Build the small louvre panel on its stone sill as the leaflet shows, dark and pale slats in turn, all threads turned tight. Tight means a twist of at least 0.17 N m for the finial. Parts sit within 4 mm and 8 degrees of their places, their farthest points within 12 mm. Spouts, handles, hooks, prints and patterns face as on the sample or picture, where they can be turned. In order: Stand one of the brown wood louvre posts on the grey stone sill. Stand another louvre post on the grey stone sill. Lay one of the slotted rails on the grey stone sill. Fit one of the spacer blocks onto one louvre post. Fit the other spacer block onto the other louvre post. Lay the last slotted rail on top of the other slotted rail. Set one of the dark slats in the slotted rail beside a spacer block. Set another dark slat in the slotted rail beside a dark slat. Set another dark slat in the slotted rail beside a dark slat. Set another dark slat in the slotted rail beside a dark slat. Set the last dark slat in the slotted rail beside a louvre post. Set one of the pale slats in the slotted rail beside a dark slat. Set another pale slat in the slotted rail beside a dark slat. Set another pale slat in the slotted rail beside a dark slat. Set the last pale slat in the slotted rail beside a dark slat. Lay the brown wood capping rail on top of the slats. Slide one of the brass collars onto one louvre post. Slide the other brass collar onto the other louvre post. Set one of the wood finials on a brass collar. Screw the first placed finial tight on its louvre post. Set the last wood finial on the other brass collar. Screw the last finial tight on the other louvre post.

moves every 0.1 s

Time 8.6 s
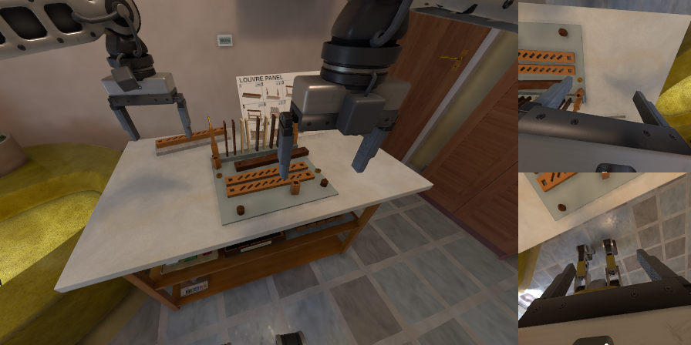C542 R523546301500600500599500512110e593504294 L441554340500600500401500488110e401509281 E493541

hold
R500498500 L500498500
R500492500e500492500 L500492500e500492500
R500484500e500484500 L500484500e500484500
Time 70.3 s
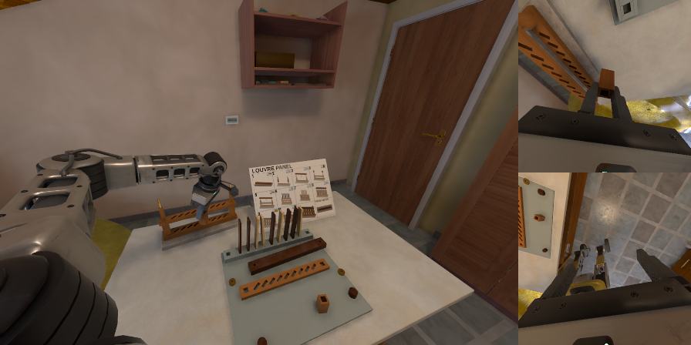C525 R585548247500600500578500437110e614516185 L444601376467594507480500402024e412538323 E539525

L463473520500483500500
L461473517501482501500
L461473514501482501500
L460473511500482500500
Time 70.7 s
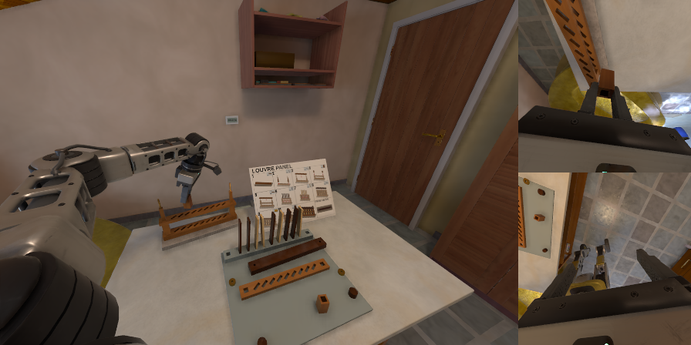C525 R585548247500600500578500437110e614516185 L428590384466594498506500400024e411537322 E539525

L458474509500482500500
L457474507500482501500e504492502
L458475505500483501500e505491503
L462481504500485501500e507492504
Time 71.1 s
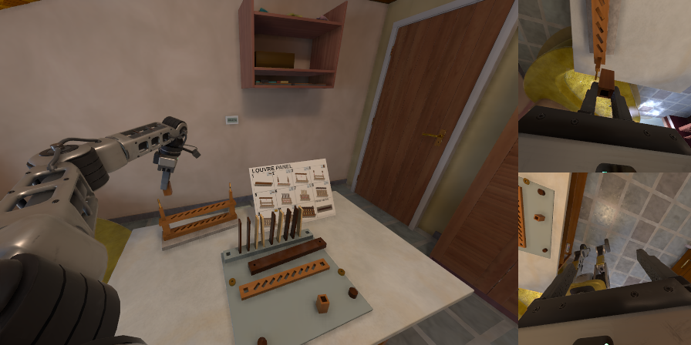C525 R585548247500600500578500437110e614516185 L410578387468594489533500405024e412534323 E539525

L469489503500488501500
L480498502500492501500
L490504502500496501500
L496505501
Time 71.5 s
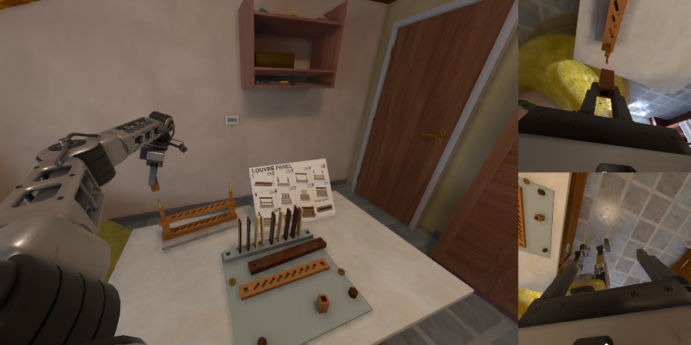C525 R585547247500600500578500437110e614516185 L401576388470594484544500410024e415533325 E539525

hold
L500501500
hold
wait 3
L500504500
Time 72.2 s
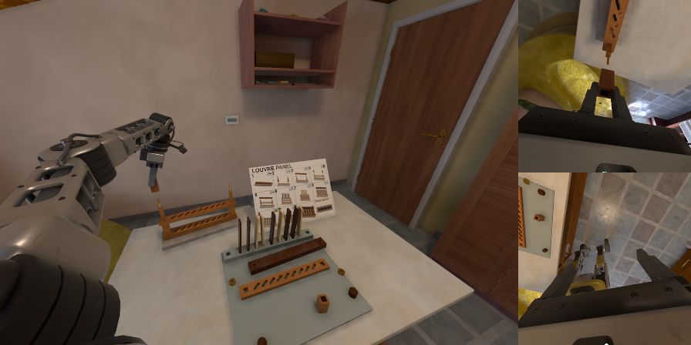C525 R585547247500600500578500437110e614516185 L400577388469594484545500411024e415533325 E539525

L500509499501500499500
L500513499
L500514500
L500514500
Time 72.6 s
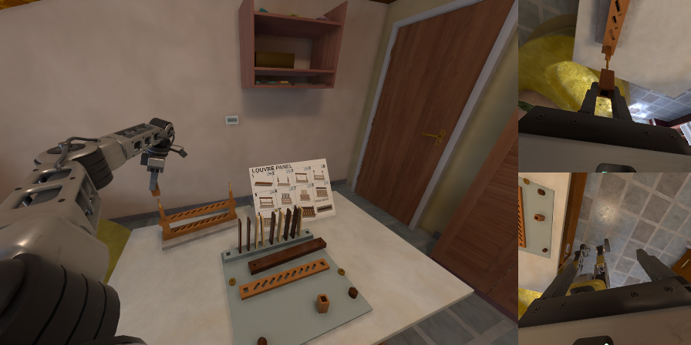C525 R585547247500600500578500437110e614516185 L400582388470594485545500411024e413535324 E539525

L500513500
L500511500
L500508500
L500509500
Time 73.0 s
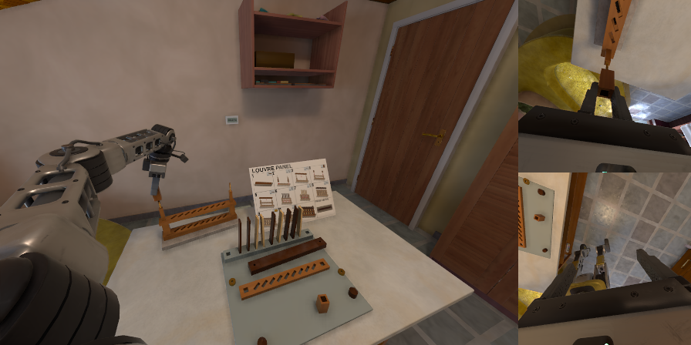C525 R585547247500600500578500437110e614516185 L400587388470594485545500411024e413536324 E539525

L500512500
L499517500
L499520500
L500516500500500499500
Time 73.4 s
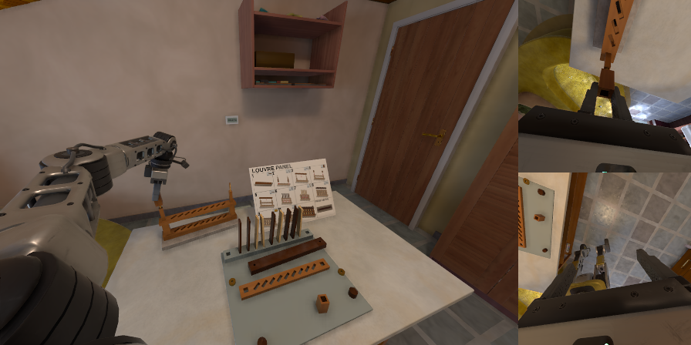C525 R585547247500600500578500437110e614516185 L400592388470594485545500411024e413537324 E539525

L500511500
L500508501
L500508500
L500512500
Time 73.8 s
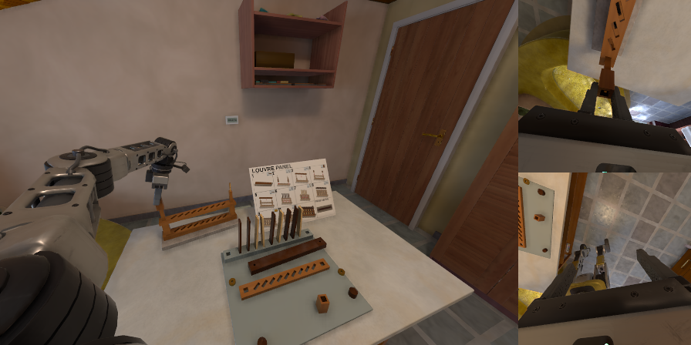C525 R585547247500600500578500437110e614516185 L400598388471594485545500411024e413538324 E539525

L500518500
L500522501
L500523501
L500520500
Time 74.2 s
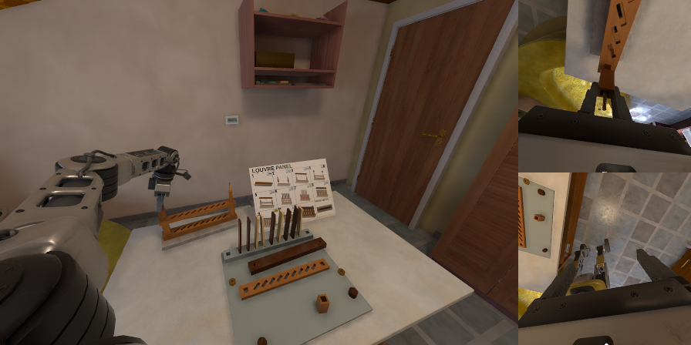C525 R585547247500600500578500437110e614516185 L400607388471594485545500411024e415541325 E539525

L500516500
L500511500
L500507500
hold
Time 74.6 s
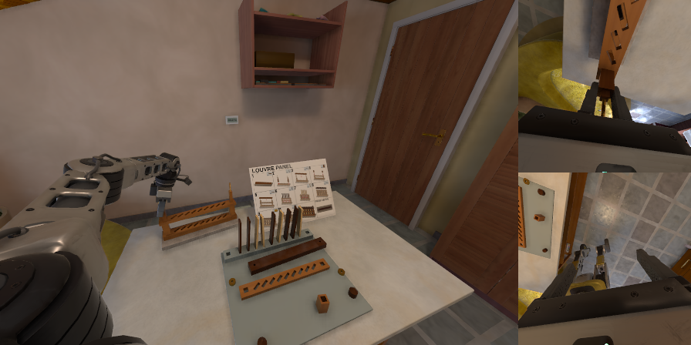C525 R585547247500600500578500437110e614516185 L399611388471594485545500411024e416542326 E539525

hold
hold
L500501500500500500500
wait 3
L500500500
hold
hold
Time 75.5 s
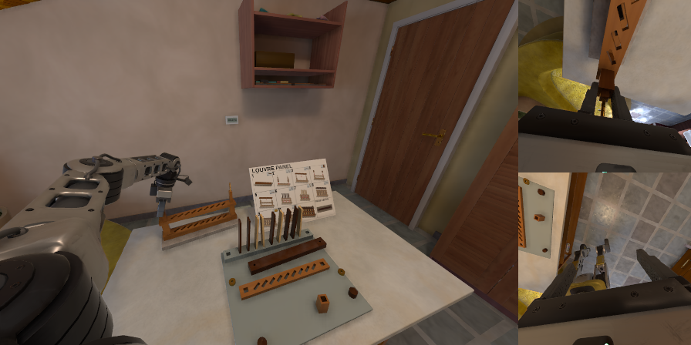C525 R585547247500600500578500437110e614516185 L399611388470594485545500411024e416542326 E539525

hold
L500500500500500500517
hold
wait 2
L500499500
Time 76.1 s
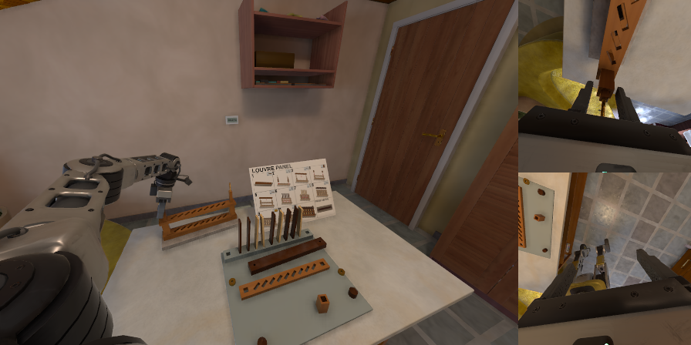C525 R585547247500600500578500437110e614516185 L400611388470594485545500411041e416542326 E539525

L500495500
L500489500
L500477500
L500466500
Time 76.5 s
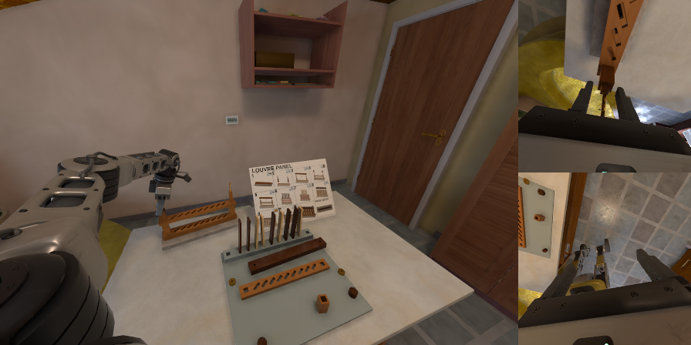C525 R585547247500600500578500437110e614516185 L399608388470594485545500411041e415541325 E539525

L500458500
L502457499
L509468495499501500500
L518482491499502501500
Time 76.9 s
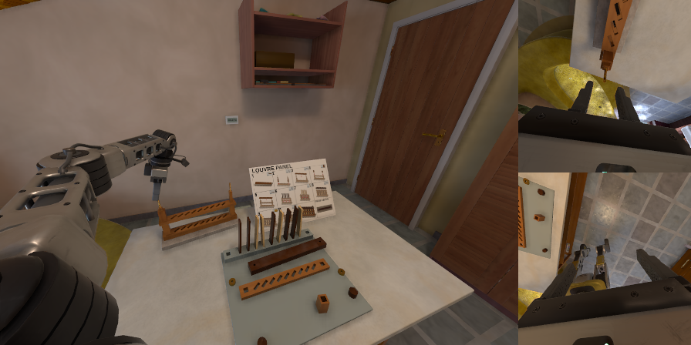C525 R585547247500600500578500437110e614516185 L401590387470594485544500410041e412537323 E539525

L532494486499503502500
L542501481499503502500
L546506478499503501500
L547509477499503501500
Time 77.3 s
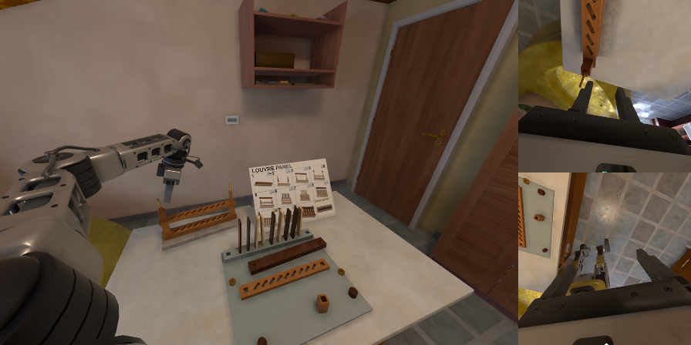C525 R585547247500600500578500437110e614516185 L417589380467593486540501408041e409538320 E539525

L548510478499503502500
L549510478499503502500
L549510478499503501500
Re500500499 L548510478499503501500e513496510
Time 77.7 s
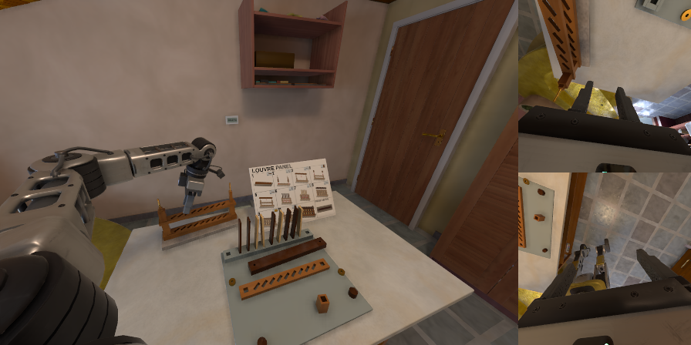C525 R585547247500600500578500437110e614516185 L438593371464592487536501407041e411538323 E539525

L548510478499503501500e517495512
L548509478500503501500e521496514
L548510478499504501500
L548510478499504501500
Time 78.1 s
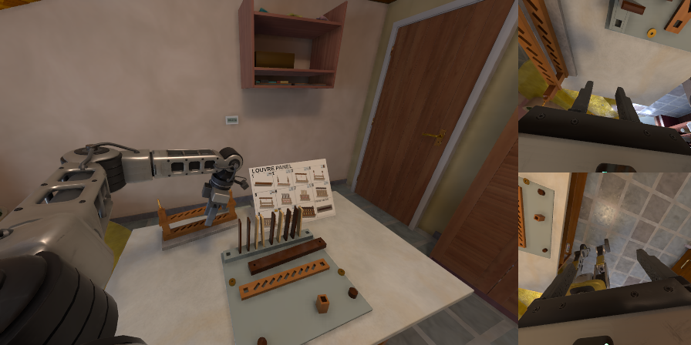C525 R585548247500600500578500437110e614516185 L458597361461591489531502405041e420537328 E539525

L548510478499503501500
L548510478499503502500
L548510478499504502500
L548510478500504501500e542500512
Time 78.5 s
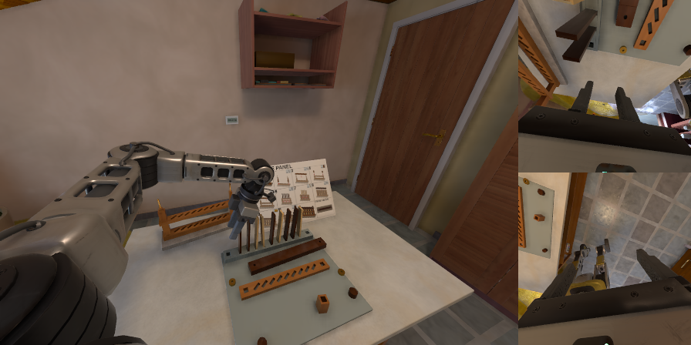C525 R585548247500600500578500437110e614516185 L476601353458590490526501404041e435538335 E539525

L547510478500503501500
L547509478499503501500
L548509478499503501500
L548510478499503501500
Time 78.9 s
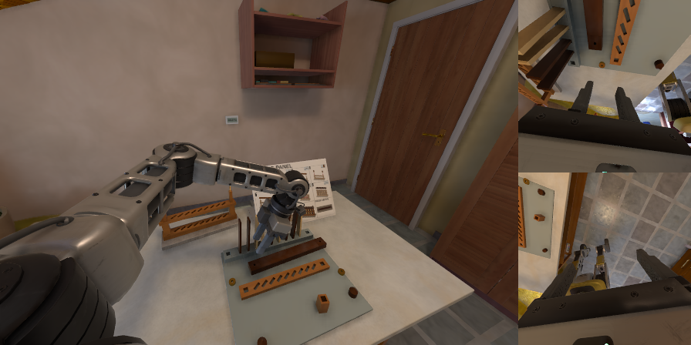C525 R585547247500600500578500437110e614516185 L499605342455589491521501402041e455539338 E539525

L547510479500504501500
L547510478500504501500
L548511478499504501500
L547513478499503502500
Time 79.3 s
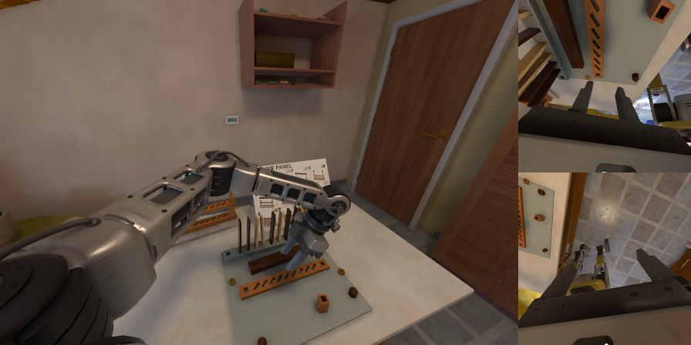C525 R585547247500600500578500437110e614516185 L520610333453588493515500401041e476543336 E539525

L546516479500503502500
L544519480500503501500
L536525483500503500500
L527528488500503500500
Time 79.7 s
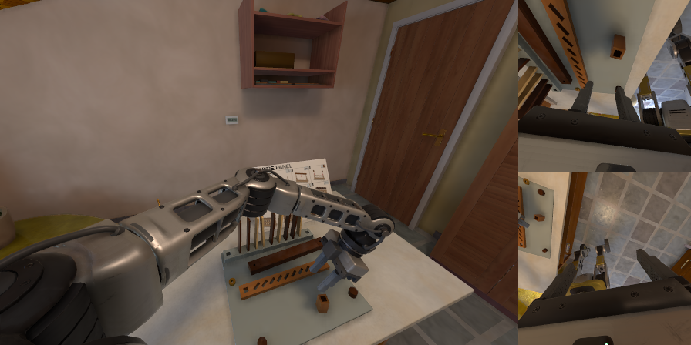C525 R585547247500600500578500437110e613516185 L537616325450587494512500401041e496549326 E539525

L515524494
L506516498
L501508500
hold
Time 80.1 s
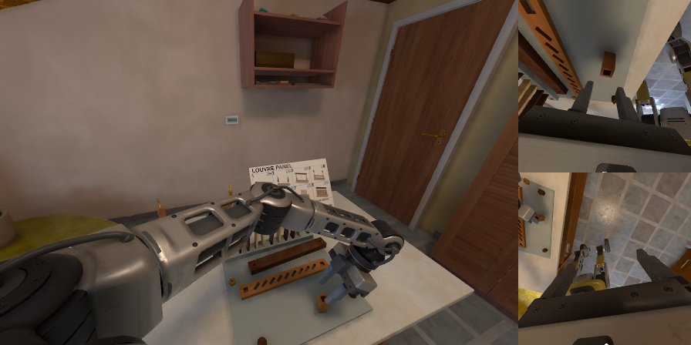C525 R585547247500600500578500437110e614516185 L542626323450587495510500400041e502554322 E539525

hold
hold
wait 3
L500504500
L500509500
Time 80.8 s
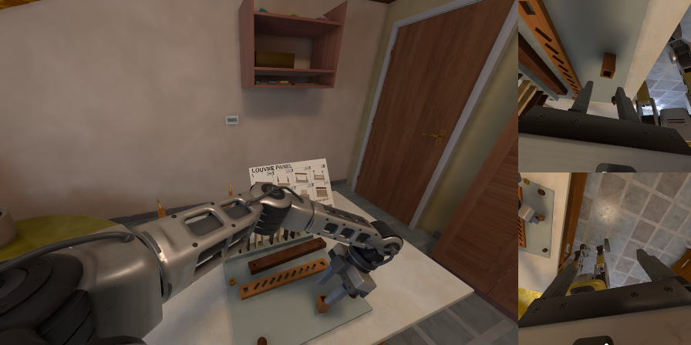C525 R585547247500600500578500437110e614516185 L542627323450587495510500400041e502554322 E539525

L499516500
L499521500499499500500
L499519500
L500514500500500500500
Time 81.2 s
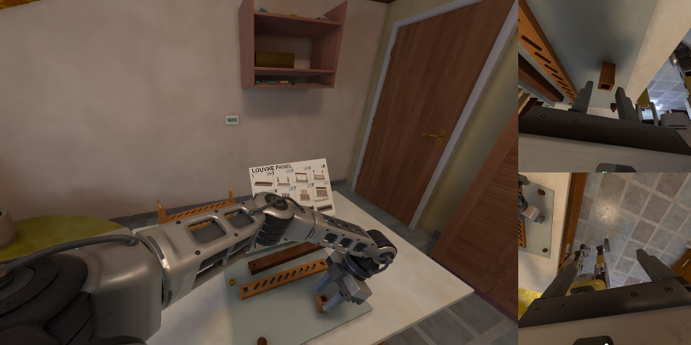C525 R585547247500600500578500437110e614516185 L542634323450587494511499401041e503559319 E539525

L501510500
L500507500
L500504500
hold
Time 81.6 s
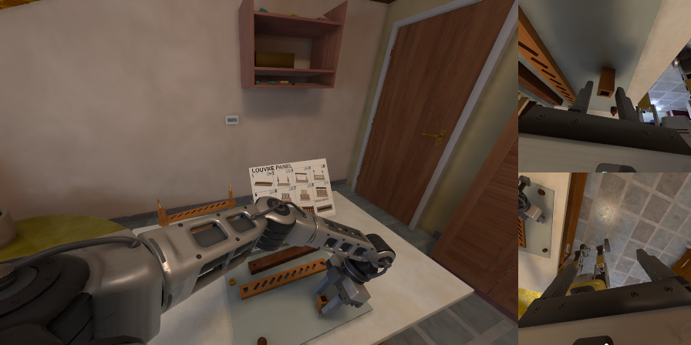C525 R585547247500600500578500437110e614516185 L542637323450587494510500401041e503561318 E539525

hold
L500499500500500500478
hold
L500500500
hold
L500500500500500500494
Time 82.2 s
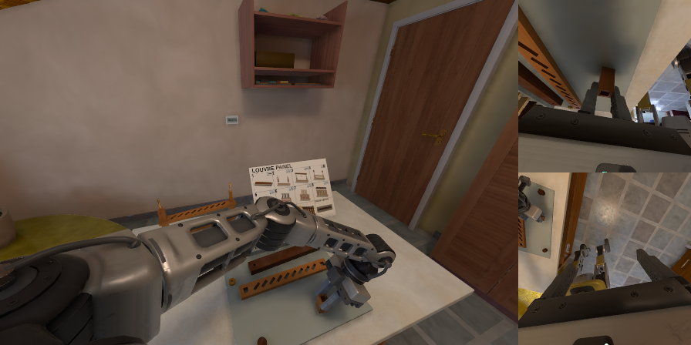C525 R585547247500600500578500437110e614516185 L542637323450587495510500401024e504561318 E539525

hold
hold
L500493500
L500485500
L498473503500501500500
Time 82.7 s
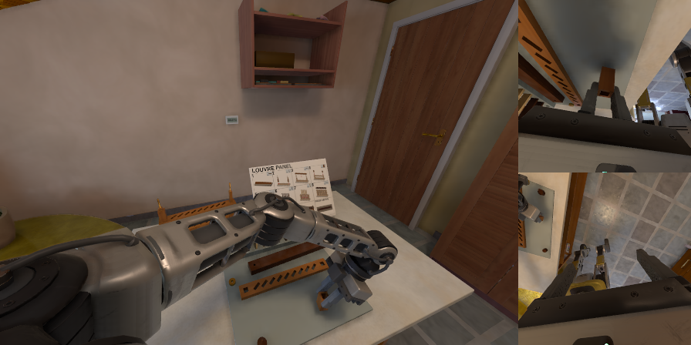C525 R585547247500600500578500437110e614516185 L542632323450587495510500400024e503559319 E539525

L494465508500502500500
L487459516500505500500
L481459524500508501500
L476462531500511501500
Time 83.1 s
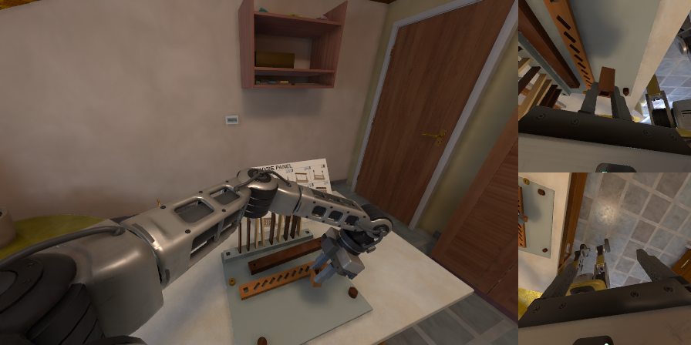C525 R585547247500600500578500437110e614516185 L536615331450587500501500400024e495549327 E539525

L473466534500512500500
L470471537500512500500
L469474539500513501500e471473512
L469477540500514501500e472470509
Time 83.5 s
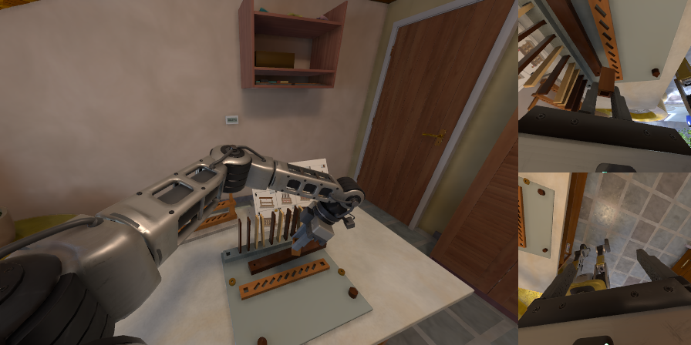C525 R585547247500600500578500437110e614516185 L523603347451587509481500402024e482538334 E539525

L469478541500514500500e470476508
L468480541500514500500
L468480541500514500500
L469480541500514500500
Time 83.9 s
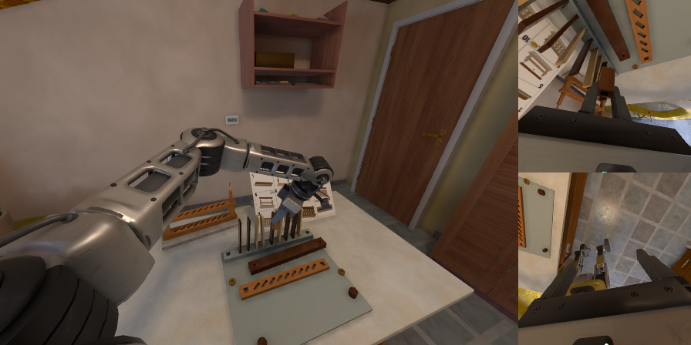C525 R585547247500600500578500437110e614516185 L509595364454587519461500408024e468530337 E539525

L469480541500514500500
L469480541500514501500
L469480541500514501500
L469480541500514500500
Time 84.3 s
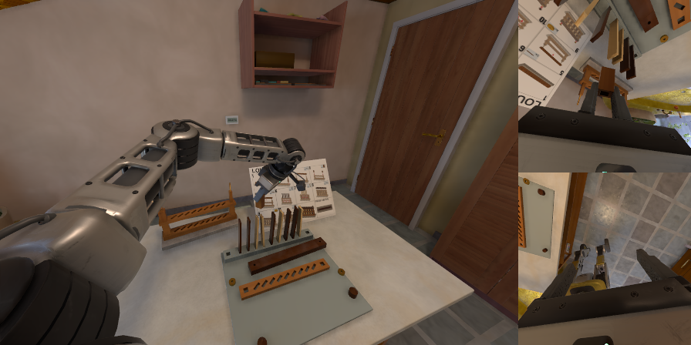C525 R585547247500600500578500437110e614516185 L496586382459587528443499418024e456526337 E539525

L469480541501515500500
L469480541501515500500
L468480541500514500500
L469480540500514500500
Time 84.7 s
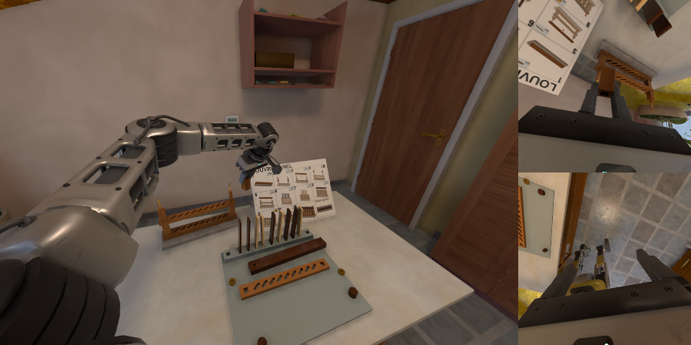C525 R585547247500600500578500437110e614516185 L484578397465587535429500430024e445525336 E539525

L469481540500515500500
L469484541501515500500
L469488541501515500500
L472498536500513501500
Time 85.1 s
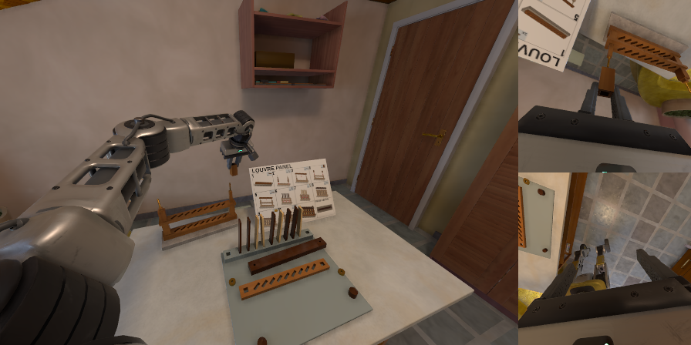C525 R585547247500600500578500437110e614516185 L469571417475587543414500449024e440525335 E539525

L478508529500510501500
L488514518501507500500
L496514508
L499508501500501500500
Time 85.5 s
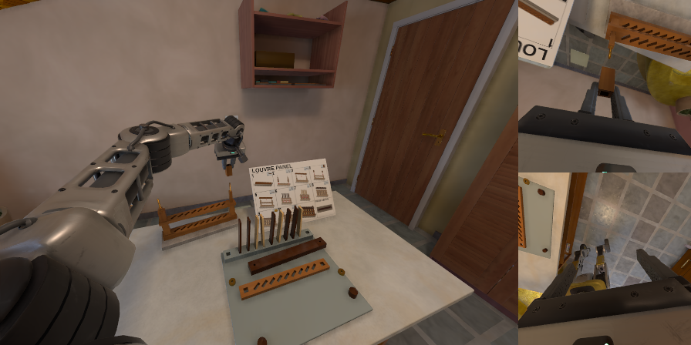C525 R585547247500600500578500437110e614516185 L464577423478587545410500456024e441528336 E539525

hold
hold
L500500500
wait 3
L501505500
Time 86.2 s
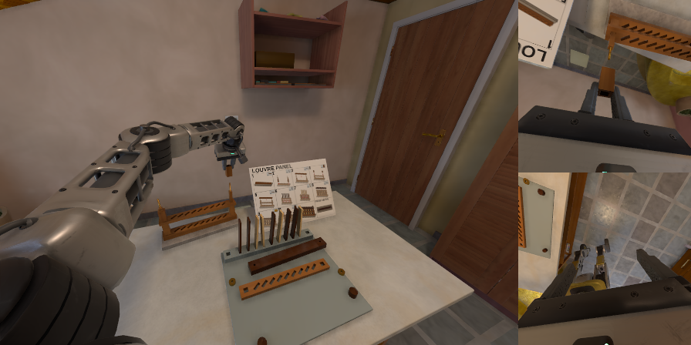C525 R585547247500600500578500437110e614516185 L464577423478587545410500456024e441529336 E539525

L501510499
L501514499
L500515499
L500515500
